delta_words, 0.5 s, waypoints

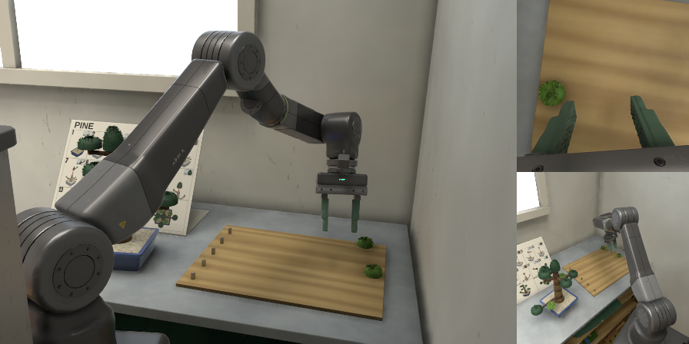R 194 438 1021, -2 95 -33, -100 -1 5, 54. Base. Camera 555, 1 29 96, 100 -2 0

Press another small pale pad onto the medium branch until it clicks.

R right 81 down 29 near 20 ccw 9 B500500500
